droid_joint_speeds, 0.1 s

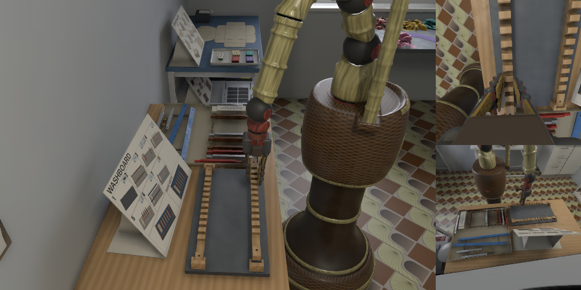R joints -54 28 26 106 -1 20 -49, 324 401 97, 0 0 -100, 97 23 0, 23. Torso joints 325. Base. Camera 155 1376 950, 24 -77 -59, -96 -29 -1

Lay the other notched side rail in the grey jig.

[-0.01, 0.11, 0.01, -0.08, -0.04, 0.03, 0.04, 0.92, 0.000, 0.000, 0.000, 0.00]
